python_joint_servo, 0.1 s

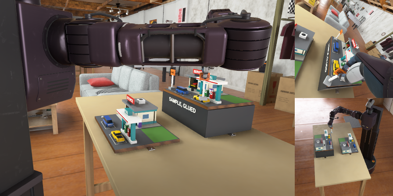R joints 95 87 -79 108 90 -68 7, 452 -370 1086, 1 -1 -100, 97 26 0, 0, tips 13 31 105, 14 45 106, 6 37 54, -8 35 48, -18 35 43. Torso joints 677. Base. Camera -328 -465 1187, 90 36 -25, 38 -92 3
arm.servo_j([1.650, 1.514, -1.383, 1.878, 1.571, -1.179, 0.118])
arm.gripper.move(0.000)
arm.move_thumb(0.013, 0.031, 0.105)
arm.move_index(0.014, 0.045, 0.106)
arm.move_middle(0.006, 0.037, 0.054)
arm.move_ring(-0.008, 0.035, 0.048)
arm.move_little(-0.018, 0.035, 0.043)
torso.move(0.677)
base.move(0.000, 0.000, 0.000)

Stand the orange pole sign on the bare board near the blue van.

arm.servo_j([1.632, 1.451, -1.364, 1.927, 1.681, -1.175, -0.019])
arm.move_thumb(0.014, 0.039, 0.102)
arm.move_index(0.015, 0.036, 0.103)
